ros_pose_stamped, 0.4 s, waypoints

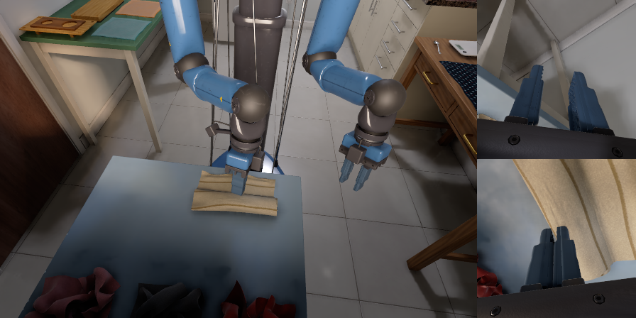R 438 1 196, 26 -6 -96, -93 24 -27, 4. L 378 286 197, 26 0 -97, 68 71 18, 30. Base. Camera 794 29 727, -65 -6 -76, -12 99 3
right_pose: {position: {x: 0.4375, y: 0.0009, z: 0.1962}, orientation: {x: -0.606, y: 0.784, z: -0.103, w: 0.086}}
right_gripper: {position: 0.0043}
left_pose: {position: {x: 0.3776, y: 0.2864, z: 0.1973}, orientation: {x: 0.380, y: 0.916, z: 0.051, w: 0.121}}
left_gripper: {position: 0.0299}
base: {forward: 0.0000, left: 0.0000, turn_left: 0.000}

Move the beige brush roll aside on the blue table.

right_pose: {position: {x: 0.4375, y: -0.0011, z: 0.1893}, orientation: {x: -0.644, y: 0.760, z: -0.070, w: 0.059}}
right_gripper: {position: 0.0443}
left_pose: {position: {x: 0.3770, y: 0.2859, z: 0.1968}, orientation: {x: 0.380, y: 0.916, z: 0.051, w: 0.121}}
base: {forward: -0.0009, left: 0.0002, turn_left: 0.000}
